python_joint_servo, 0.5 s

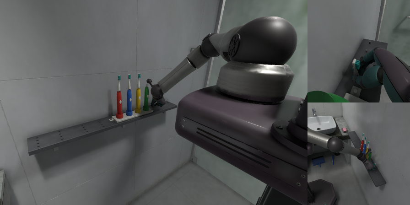R joints 49 89 43 78 34 -53 -4, 658 -280 26, 62 0 -78, 0 -100 0, 6, tips 15 35 125, 25 55 127, 6 57 125, -10 40 60, -22 40 55. Torso joints 929. Base. Camera -24 394 415, 66 -66 -37, -69 -72 6
arm.servo_j([0.849, 1.553, 0.744, 1.366, 0.597, -0.926, -0.074])
arm.gripper.move(0.006)
arm.move_thumb(0.015, 0.035, 0.125)
arm.move_index(0.025, 0.055, 0.127)
arm.move_middle(0.006, 0.057, 0.125)
arm.move_ring(-0.010, 0.040, 0.060)
arm.move_little(-0.022, 0.040, 0.055)
torso.move(0.929)
base.move(0.000, 0.000, 0.000)

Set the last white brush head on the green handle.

arm.servo_j([0.869, 1.469, 0.769, 1.443, 0.653, -0.945, -0.103])
arm.gripper.move(0.000)
arm.move_thumb(0.016, 0.044, 0.123)
arm.move_index(0.023, 0.049, 0.124)
arm.move_middle(0.006, 0.054, 0.124)
arm.move_ring(-0.010, 0.041, 0.059)
arm.move_little(-0.021, 0.040, 0.054)
torso.move(0.928)
